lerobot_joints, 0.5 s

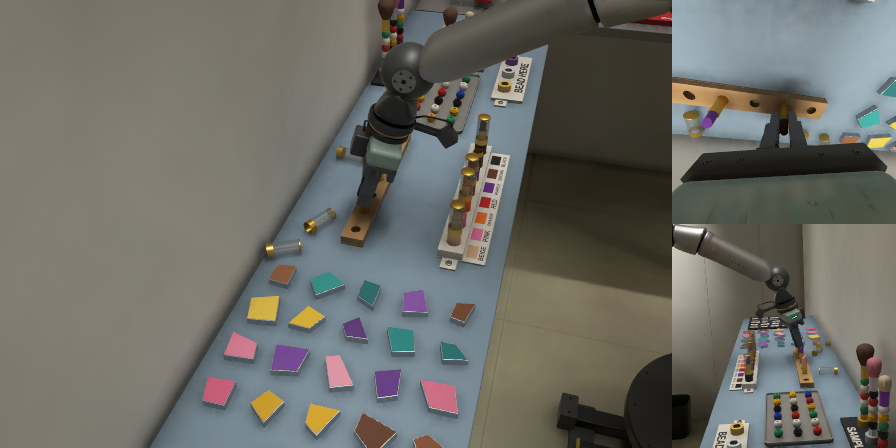R joints -28 60 -23 63 27 45 -13, 743 203 49, 27 7 -96, -26 97 0, 12. Torso joints 495. Base. Camera 500 1000 689, 26 -72 -64, -95 -32 -3
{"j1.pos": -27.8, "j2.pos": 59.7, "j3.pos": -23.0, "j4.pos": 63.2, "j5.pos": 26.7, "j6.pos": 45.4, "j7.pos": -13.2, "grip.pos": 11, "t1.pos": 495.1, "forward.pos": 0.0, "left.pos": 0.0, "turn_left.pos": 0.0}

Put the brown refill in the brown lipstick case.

{"j1.pos": -26.3, "j2.pos": 46.9, "j3.pos": -22.2, "j4.pos": 80.6, "j5.pos": 25.7, "j6.pos": 40.8, "j7.pos": -19.6, "grip.pos": 0, "t1.pos": 495.0, "forward.pos": 0.1, "left.pos": 0.0, "turn_left.pos": 0.0}
